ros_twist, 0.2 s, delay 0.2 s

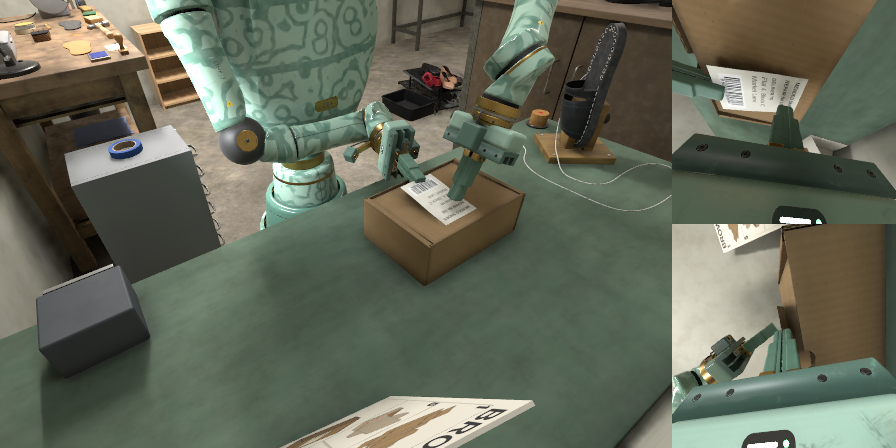R 435 14 107, 96 -25 -13, -14 -2 -99, 0. L 528 13 128, 0 -42 -91, 100 1 0, 0. Base. Camera 872 -437 502, -66 41 -63, 55 83 -5

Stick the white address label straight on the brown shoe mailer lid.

right_twist: {linear: {x: 0.000, y: 0.000, z: 0.000}, angular: {x: 0.00, y: 0.00, z: 0.00}}
right_gripper: {position: 0.000}
left_twist: {linear: {x: -0.002, y: 0.002, z: -0.051}, angular: {x: 0.00, y: 0.00, z: 0.00}}
left_gripper: {position: 0.000}
cmd_vel: {linear: {x: 0.000, y: 0.000}, angular: {z: 0.00}}
